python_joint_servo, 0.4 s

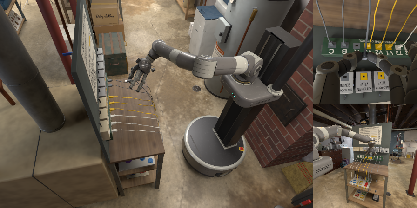R joints -17 71 -74 103 -33 -88 19, 715 -277 1004, 71 6 -71, -2 100 7, 8, tips 0 -17 176, 30 95 176, 0 14 178, -30 94 176. Torso joints 815. Base. Camera 893 680 1919, -23 -59 -77, -95 32 3
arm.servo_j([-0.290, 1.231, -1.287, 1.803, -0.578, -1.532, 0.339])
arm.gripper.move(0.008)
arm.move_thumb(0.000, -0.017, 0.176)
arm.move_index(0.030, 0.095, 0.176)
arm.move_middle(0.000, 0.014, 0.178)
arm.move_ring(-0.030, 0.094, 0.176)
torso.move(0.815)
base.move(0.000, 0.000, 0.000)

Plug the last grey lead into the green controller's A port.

arm.servo_j([-0.246, 1.332, -1.264, 1.593, -0.586, -1.374, 0.448])
arm.gripper.move(0.000)
arm.move_thumb(0.000, 0.004, 0.166)
arm.move_middle(0.000, -0.019, 0.160)
